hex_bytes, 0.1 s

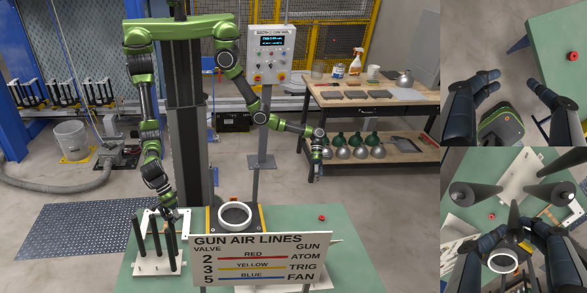R -223 960 876, 0 100 0, -76 -1 65, 17, tips 0 -17 144, 12 17 146, -12 16 146. L 545 1116 1329, 16 94 -29, -42 -20 -89, 43, tips 0 31 145, 12 -30 146, -12 -30 146. Base. Camera 1221, -1 56 83, 100 2 0

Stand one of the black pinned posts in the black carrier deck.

7E77F378D800800800FC68007DA81A80081E812800829812800800800800800800A76800800800800800800800800800800800800
